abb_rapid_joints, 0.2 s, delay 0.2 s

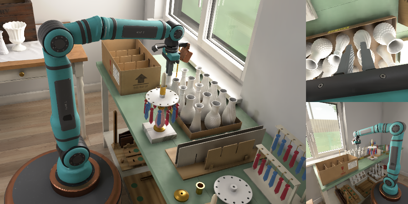R joints 3 -6 105 1 81 7, 589 -26 212, 0 1 -100, 18 98 1, 16. Base. Camera -269 -1169 962, 47 69 -55, 85 -53 6
MoveAbsJ [3.1,-6.5,105.2,0.6,81.1,7.3], vmax, fine, tool0;
g_MoveTo 15.7;
Set_base [0.0,0.0,0.0];

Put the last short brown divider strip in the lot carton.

MoveAbsJ [17.9,-3.8,102.6,0.1,81.0,-7.5], vmax, fine, tool0;
